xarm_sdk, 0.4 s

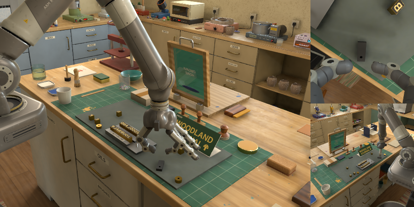R 432 -311 74, 2 -4 -100, 43 -90 4, 32, tips 0 -29 158, 30 125 157, 0 27 160, -30 125 157. Base. Camera -332 -832 693, 74 53 -42, 59 -81 2
arm.set_servo_cartesian([432.1, -311.0, 74.2, 177.5, -0.1, 25.6])
arm.set_gripper_position(181)
arm.move_thumb(0.0, -29.2, 158.2)
arm.move_index(30.3, 124.9, 156.8)
arm.move_middle(0.0, 26.5, 160.1)
arm.move_ring(-30.3, 124.8, 156.9)
base.move(0.0, 0.0, 0.0)

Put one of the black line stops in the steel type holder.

arm.set_servo_cartesian([432.0, -312.2, 51.8, 177.5, 0.0, 25.3])
arm.set_gripper_position(180)
arm.move_thumb(0.0, -28.8, 158.1)
arm.move_index(30.3, 124.7, 156.5)
arm.move_middle(0.0, 26.0, 160.2)
arm.move_ring(-30.3, 125.1, 157.0)
